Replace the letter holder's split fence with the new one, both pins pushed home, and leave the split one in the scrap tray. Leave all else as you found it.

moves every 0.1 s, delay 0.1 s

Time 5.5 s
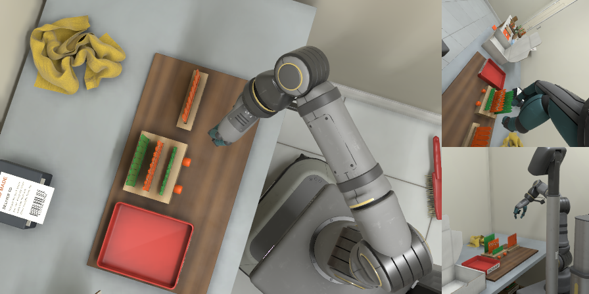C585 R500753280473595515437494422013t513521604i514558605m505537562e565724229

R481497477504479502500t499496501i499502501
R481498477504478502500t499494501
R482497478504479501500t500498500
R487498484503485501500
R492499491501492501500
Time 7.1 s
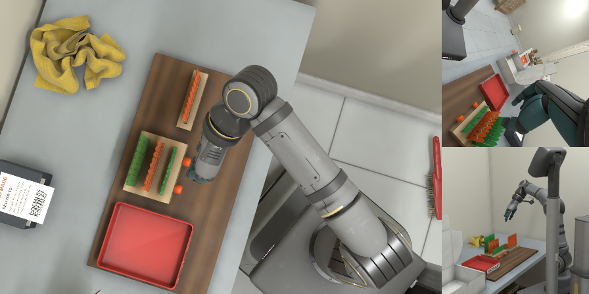C585 R490755267466593510471500404017t513519604i513560606m505537562e560729230

R500529500e502523499
R500527501e501523499
R501525501e501523499
R500523500e500523500
R500522500e500524500
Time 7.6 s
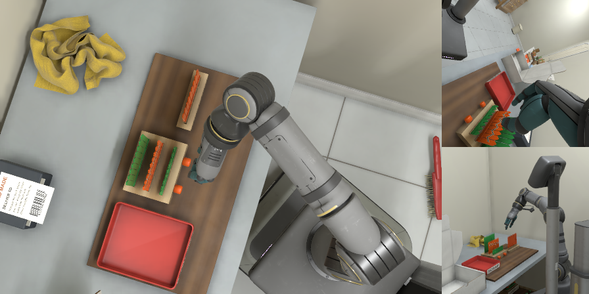C585 R491767267465593510472500404017t513519604i513560606m505537562e560739230

R500523501e500524500
R500524501e500524500
R500524501e500524500
R500523500e500524500
R500523501e500524500
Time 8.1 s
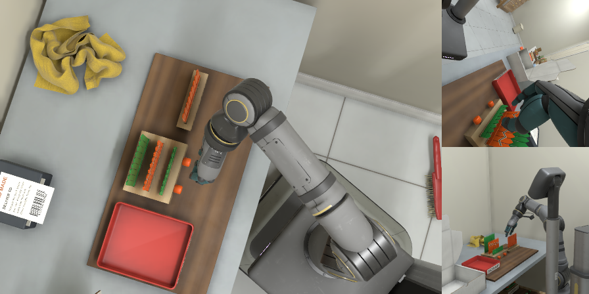C585 R490778267466593510471500404017t513519604i513560606m505537562e560750230

R500524501e500524500
R500524501e500524500
R500524500e500524499
R500523500e500524500
R500523500e500524500
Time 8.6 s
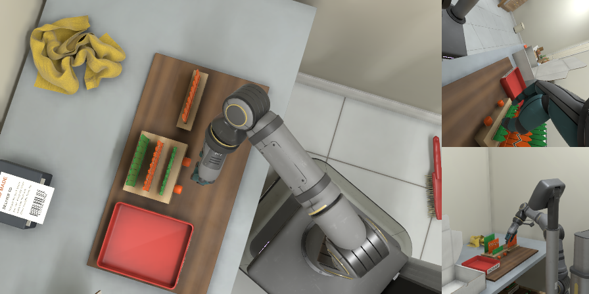C585 R490790267465593510472500404017t513519604i513560606m505537562e560761230

R500523501e500524500
R500521501e500524500
R500517501e499524501
R500511501e499517500
hold
